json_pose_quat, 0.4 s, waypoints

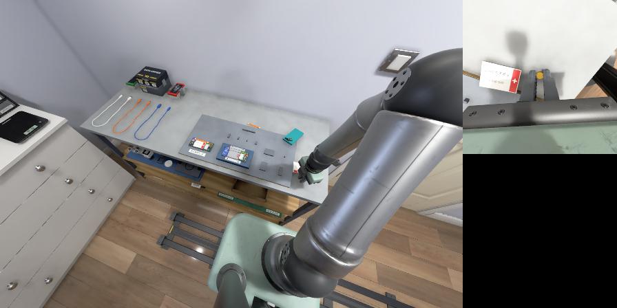R 391 -34 14, 0 0 -100, -86 -51 0, 10. Base. Camera -2 174 707, 50 18 -85, 34 -94 0
{"arm": {"position": [0.391, -0.034, 0.014], "rotation": [0.000, 0.870, -0.493, -0.001], "gripper": 0.010}, "base": [0.000, 0.000, 0.000]}

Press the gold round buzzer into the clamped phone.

{"arm": {"position": [0.392, -0.021, 0.055], "rotation": [0.000, 0.873, -0.487, 0.000], "gripper": 0.000}}
